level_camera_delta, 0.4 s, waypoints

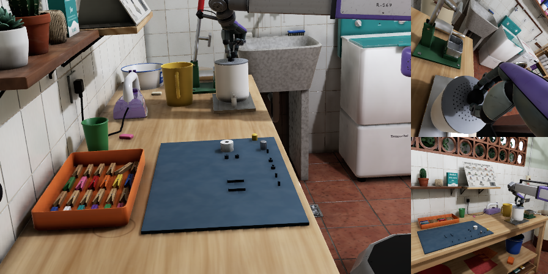R 76 321 1901, -1 100 0, 45 1 89, 25, tips 13 25 122, 24 66 123, 6 65 123, -8 30 74, -17 30 65. Base. Camera 513, -2 32 95, 100 6 0

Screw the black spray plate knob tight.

R499500501500454499503t501499500i500503500m500502500r500501501l500501502 B500500500
